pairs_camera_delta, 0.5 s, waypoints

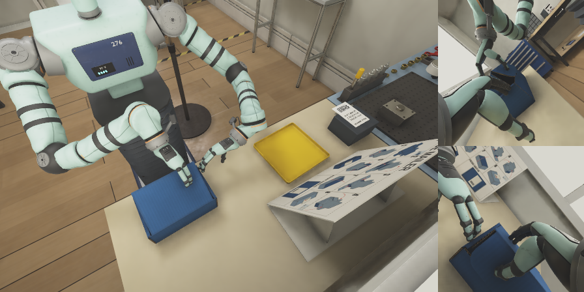R -111 87 637, 13 67 73, 62 52 -59, 58, tips 10 4 104, 18 75 105, 4 75 105. L -23 62 723, -32 75 57, 73 -19 66, 81, tips 13 11 103, 18 -88 104, 4 -85 106. Base. Camera 1463, -4 -58 -81

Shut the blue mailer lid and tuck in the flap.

R: position x=-5 y=+4 z=+21 rotation rx=+1.3 ry=-0.5 rz=+0.3 grip=-9 thumb thumb_x=+2 thumb_y=+6 thumb_z=+0 index index_x=+0 index_y=-3 index_z=+0 middle middle_x=+0 middle_y=-2 middle_z=+0 | L: position x=+0 y=+2 z=+6 rotation rx=+1.6 ry=+1.3 rz=-1.0 thumb thumb_x=+0 thumb_y=+0 thumb_z=+1 index index_x=+0 index_y=+0 index_z=+0 middle middle_x=+0 middle_y=-4 middle_z=-1 | base forward=+0 left=+0 turn_left=+0.0
